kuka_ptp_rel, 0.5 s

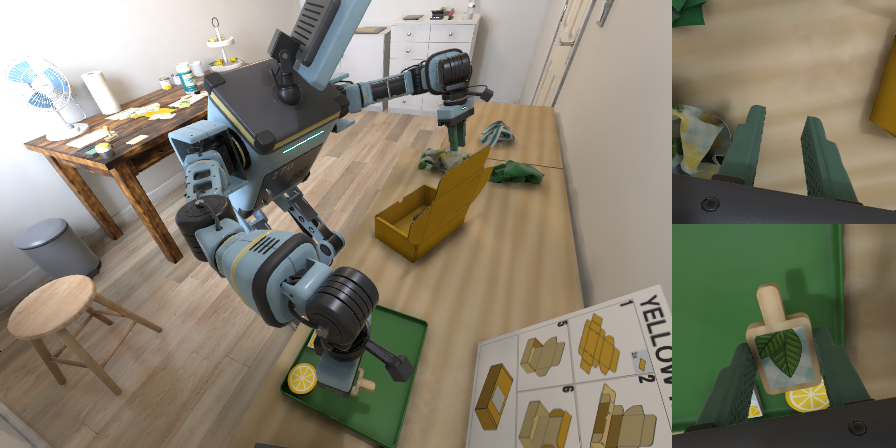R joints 132 34 -92 41 91 -96 -13, 681 -407 68, -1 -2 -100, 35 -94 1, 43. L joints 132 58 -74 109 90 -98 42, 535 300 150, 26 -4 -96, -15 -99 0, 28. Torso joints 277. Base. Camera 836 -555 594, -53 54 -66, 75 66 -7

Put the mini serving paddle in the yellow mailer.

R: PTP_REL {A1 4.47, A2 6.15, A3 2.37, A4 27.63, A5 4.13, A6 -4.70, A7 30.81}
R: GRIP(32.8)
L: PTP_REL {A1 -0.35, A2 0.03, A3 -0.19, A4 0.02, A5 -0.21, A6 0.31, A7 -0.03}
SET_torso({t1 2.5})
